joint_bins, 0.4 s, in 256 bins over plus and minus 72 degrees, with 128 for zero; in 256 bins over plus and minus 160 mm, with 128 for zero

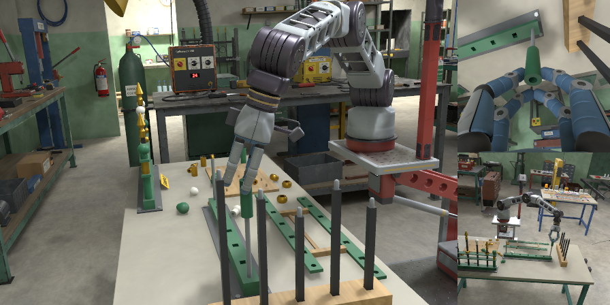R joints -48 56 47 -18 69 -21, 866 537 243, 32 -8 -94, 26 97 0, 16, tips 18 -17 146, 18 16 146, -18 5 145, -18 -6 145. Torso joints 406. Base. Camera 1012 1269 505, -17 -95 -26, -98 19 -5

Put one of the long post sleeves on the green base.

128 128 129 128 127 129 3 128 128 128 128 128 128 128 128 128 128 128 128 128 128 128 128
